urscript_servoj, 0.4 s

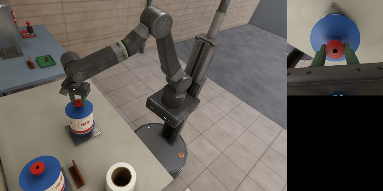R joints 15 41 68 0 71 128, 593 -214 226, 0 0 -100, 60 -80 0, 40. Torso joints 478. Base. Camera 858 360 855, -59 -44 -67, -69 71 14
servoj([0.2670, 0.7168, 1.1874, -0.0023, 1.2363, 2.2299])
rq_move(163)
set_torso([0.478])
set_base([0.000, 0.000, 0.0000])

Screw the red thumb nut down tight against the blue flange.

servoj([0.2659, 0.7202, 1.1841, -0.0013, 1.2401, 2.9221])
rq_move(135)
set_base([0.000, 0.000, 0.0001])
